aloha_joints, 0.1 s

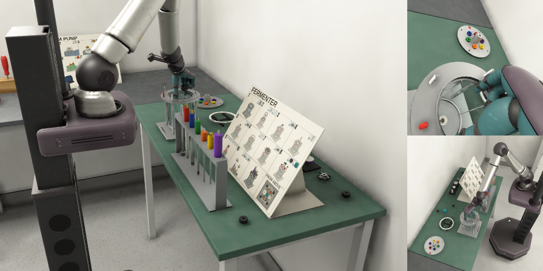R joints -23 44 31 108 -111 15 96, 398 405 162, -2 1 -100, 64 77 -1, 47, tips 17 4 127, 16 89 128, 6 43 75, -10 40 66, -21 39 59. Torso joints 800. Base. Camera 33 -1090 711, 27 86 -43, 96 -30 0
[-0.398, 0.775, 0.548, 1.878, -1.936, 0.265, 1.681, 0.49, 0.017, 0.004, 0.127, 0.016, 0.089, 0.128, 0.006, 0.043, 0.075, -0.010, 0.040, 0.066, -0.021, 0.039, 0.059, 0.800, 0.000, 0.000, 0.000]

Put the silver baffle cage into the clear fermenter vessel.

[-0.384, 0.803, 0.568, 1.876, -1.989, 0.287, 1.716, 1.00, 0.016, -0.039, 0.108, 0.015, 0.131, 0.108, 0.006, 0.043, 0.075, -0.010, 0.040, 0.066, -0.021, 0.039, 0.059, 0.800, 0.000, 0.000, 0.000]
